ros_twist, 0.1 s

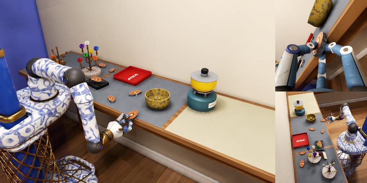R 186 -473 852, 99 -11 0, 0 0 -100, 8, tips 0 -16 145, 7 7 142, -7 7 142. Base. Camera -694 -1073 1631, 74 45 -50, 50 -86 -3

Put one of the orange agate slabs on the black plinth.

twist: {linear: {x: -0.001, y: 0.000, z: 0.052}, angular: {x: 0.00, y: 0.00, z: 0.00}}
gripper: {position: 0.000}
thumb: {thumb_x: 0.000, thumb_y: 0.000, thumb_z: 0.000}
index: {index_x: 0.009, index_y: -0.001, index_z: 0.000}
middle: {middle_x: 0.000, middle_y: 0.000, middle_z: 0.000}
cmd_vel: {linear: {x: 0.000, y: 0.000}, angular: {z: 0.00}}
